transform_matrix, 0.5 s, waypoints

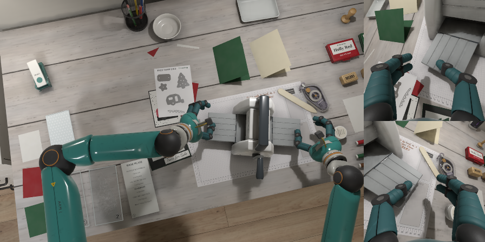R 801 -70 813, 54 50 -68, 83 -45 33, 49, tips 0 -34 146, 12 33 147, -12 33 147. L 659 218 812, 69 -18 -70, -52 -79 -31, 48, tips 0 33 145, 12 -32 147, -12 -32 146. Camera 402 156 1847, 19 12 -98, 54 -84 0
right matrix: 0.140 0.831 0.538 0.801 0.737 -0.450 0.504 -0.070 0.661 0.326 -0.676 0.813; gripper: 0.049; thumb: 0.000 -0.034 0.146; index: 0.012 0.033 0.147; middle: -0.012 0.033 0.147
left matrix: 0.502 -0.521 0.690 0.659 -0.580 -0.795 -0.178 0.218 0.641 -0.311 -0.701 0.812; gripper: 0.048; thumb: 0.000 0.033 0.145; index: 0.012 -0.032 0.147; middle: -0.012 -0.032 0.146

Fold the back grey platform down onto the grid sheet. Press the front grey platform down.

right matrix: 0.139 0.831 0.539 0.799 0.743 -0.447 0.497 -0.079 0.654 0.331 -0.680 0.860; gripper: 0.087; thumb: 0.000 -0.054 0.145; index: 0.012 0.050 0.147; middle: -0.012 0.050 0.147
left matrix: 0.507 -0.521 0.687 0.651 -0.584 -0.794 -0.172 0.225 0.634 -0.314 -0.707 0.859; gripper: 0.088; thumb: 0.000 0.054 0.144; index: 0.012 -0.050 0.147; middle: -0.012 -0.050 0.146
